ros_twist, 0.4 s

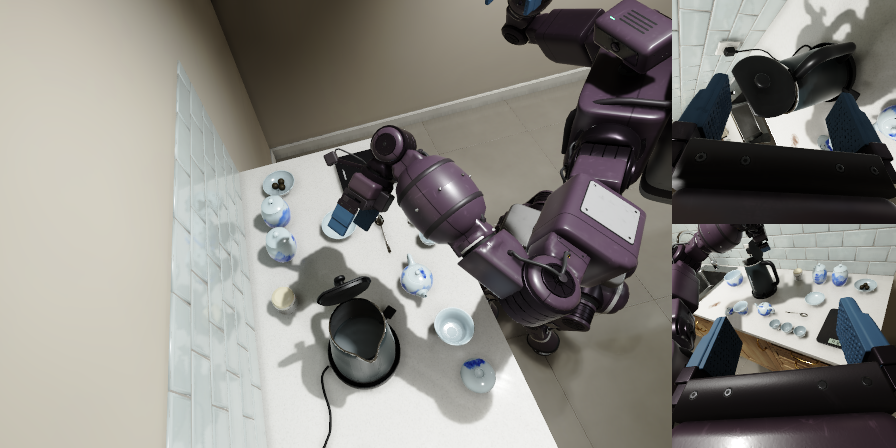R 420 -40 459, 24 96 -10, 97 -25 -5, 94. L 476 630 343, 18 72 -67, -7 -67 -74, 94. Camera 209 951 981, 39 -40 -83, -84 -53 -13

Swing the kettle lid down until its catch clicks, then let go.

right_twist: {linear: {x: 0.000, y: 0.000, z: 0.000}, angular: {x: 0.00, y: 0.00, z: 0.00}}
right_gripper: {position: 0.094}
left_twist: {linear: {x: -0.001, y: 0.008, z: -0.008}, angular: {x: 0.05, y: 0.07, z: 0.00}}
left_gripper: {position: 0.094}
